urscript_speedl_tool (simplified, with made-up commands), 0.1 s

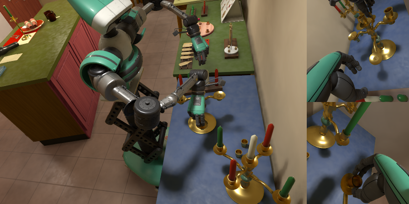R 56 820 650, 2 100 1, -29 2 -96, 26, tips 9 25 124, 25 66 125, 6 68 125, -10 43 56, -22 42 51. L 103 748 1027, 0 100 1, -31 -1 95, 42, tips 16 -18 124, 23 -75 125, 6 -75 125, -10 -40 66, -21 -39 60. Base. Camera 1022, -15 70 70, 98 22 0

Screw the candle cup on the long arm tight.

right: speedl(in_tool([0.079, -0.008, -0.035, -0.01, -0.01, -0.37]), a=5)
right: rq_move(153)
right: set_thumb([0.025, -0.075, 0.001])
right: set_index([-0.011, 0.071, 0.001])
right: set_middle([-0.001, 0.057, 0.000])
right: set_ring([0.001, -0.011, 0.021])
right: set_little([0.007, -0.021, 0.030])
left: speedl(in_tool([0.000, 0.000, 0.000, 0.00, 0.00, 0.00]), a=5)
left: rq_move(143)
left: set_thumb([0.000, 0.000, 0.000])
left: set_index([0.000, 0.000, 0.000])
left: set_middle([0.000, 0.000, 0.000])
left: set_ring([0.000, 0.000, 0.000])
left: set_little([0.000, 0.000, 0.000])
set_base([0.000, 0.000, 0.00])
